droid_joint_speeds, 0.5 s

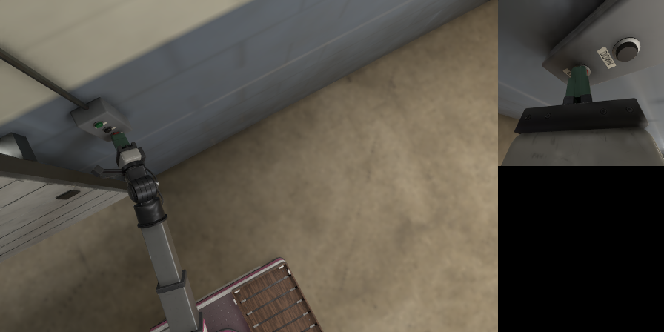R joints -77 108 146 178 28 -31 91, 128 980 1155, -1 99 -17, 46 16 87, 0. Camera 369 610 2248, 6 10 -99, 88 -47 1

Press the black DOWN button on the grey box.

[0.02, 0.13, -0.008, -0.010, -0.06, -0.13, 0.08, 1.00]
